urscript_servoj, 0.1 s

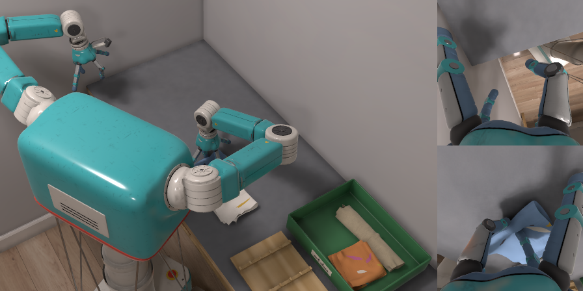R joints 74 33 -84 102 -105 79 12, 391 -86 13, -1 -2 -100, -29 -96 3, 17, tips 0 -9 123, 96 0 108, 0 22 122, -96 0 109. L joints 62 96 -59 120 -78 74 -48, 386 389 182, 8 -13 -99, 4 -99 13, 69, tips 0 41 123, 97 0 108, 0 -42 123, -96 0 109. Torso joints 400. Base. Camera -641 -709 1484, 57 32 -76, 51 -86 2
servoj([1.2956, 0.5761, -1.4678, 1.7813, -1.8265, 1.3720, 0.2043]) # right
rq_move(220) # right
set_thumb([0.000, -0.009, 0.123]) # right
set_index([0.096, 0.000, 0.108]) # right
set_middle([0.000, 0.022, 0.122]) # right
set_ring([-0.096, 0.000, 0.109]) # right
servoj([1.0742, 1.6778, -1.0288, 2.0940, -1.3683, 1.2995, -0.8429]) # left
rq_move(114) # left
set_thumb([0.000, 0.041, 0.123]) # left
set_index([0.097, 0.000, 0.108]) # left
set_middle([0.000, -0.042, 0.123]) # left
set_ring([-0.096, 0.000, 0.109]) # left
set_torso([0.400])
set_base([0.000, 0.000, 0.0000])

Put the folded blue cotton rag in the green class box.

servoj([1.2907, 0.5781, -1.4695, 1.7808, -1.8304, 1.3659, 0.2026]) # right
rq_move(228) # right
set_thumb([0.000, -0.003, 0.123]) # right
set_index([0.097, 0.000, 0.108]) # right
set_middle([0.000, 0.023, 0.123]) # right
set_ring([-0.097, 0.000, 0.108]) # right
servoj([1.0747, 1.6768, -1.0288, 2.0928, -1.3683, 1.3004, -0.8429]) # left
set_thumb([0.000, 0.042, 0.123]) # left
set_ring([-0.097, 0.000, 0.108]) # left
set_base([0.000, 0.000, 0.0004])
